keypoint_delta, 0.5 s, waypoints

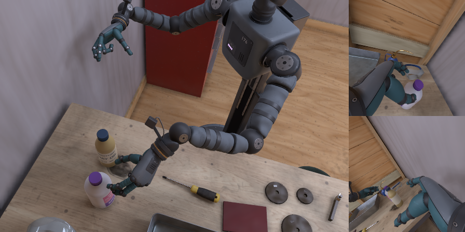R -169 806 798, 34 31 -89, -90 -16 -40, 96, tips 15 -12 123, 24 105 124, 6 106 125, -10 40 66, -22 39 60. L -117 829 344, -82 57 8, 10 1 99, 64, tips 15 -7 124, 24 -86 125, 6 -87 125, -10 -40 66, -21 -39 60. Camera 1932, 5 83 55, 100 -6 0

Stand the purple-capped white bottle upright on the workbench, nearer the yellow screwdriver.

R500500500t500500500i500500500m499500500r500500500l501500500 L470522498500499489502499510t500495500i500505500m501505500r500500500l500500500
